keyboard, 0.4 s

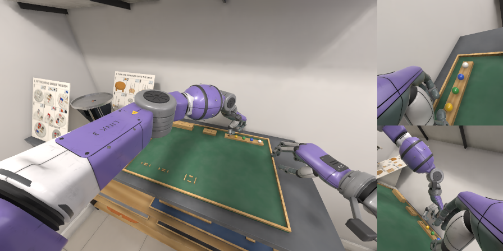R 286 319 257, -20 79 59, -25 -62 75, 26, tips 15 26 124, 24 67 125, 6 68 125, -10 40 66. L 234 397 492, 0 100 0, -86 0 -50, 13, tips 17 -28 106, 18 -67 108, 6 -44 74, -10 -40 66. Base. Head 26 36. Camera 432, 0 58 81, 100 0 0

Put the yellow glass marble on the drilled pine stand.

R> x1 L> d3 f19 s4 x1
